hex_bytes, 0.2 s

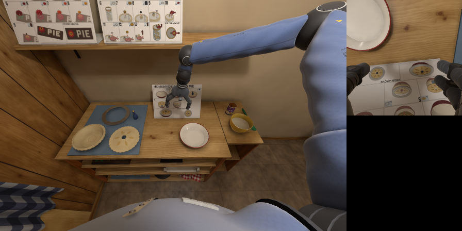R 29 582 601, -11 99 9, -99 -12 12, 119, tips 0 -73 177, 15 68 178, -15 68 178. Base. Head 0 49. Camera 836, 0 75 66, 100 0 0

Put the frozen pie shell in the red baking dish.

95DA288DA74F7A68B65398008438048007A48018007A4801800800800800800
